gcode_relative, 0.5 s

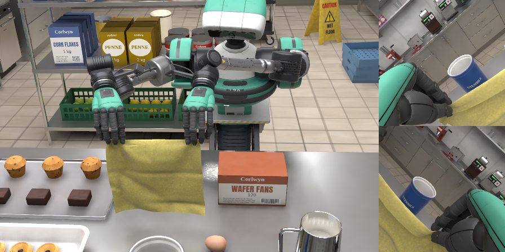R 706 -300 281, 34 11 -93, 87 33 36, 0, tips 16 40 125, 23 52 126, 4 50 126, -13 47 122, -28 49 110. L 704 -115 282, 37 -5 -93, -92 12 -37, 0, tips 15 -40 126, 21 -52 126, 4 -50 126, -13 -47 122, -28 -49 109. Camera 1702 -12 872, -87 -9 -48, -8 100 -4

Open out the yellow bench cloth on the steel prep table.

T1 G91 G1 X-17.7 Y-1.3 Z-24.1 A-0.8 B2.3 C-2.1 S0.0
T2 G91 G1 X-17.5 Y-1.6 Z-24.3 A0.5 B2.8 C-1.4 S0.0
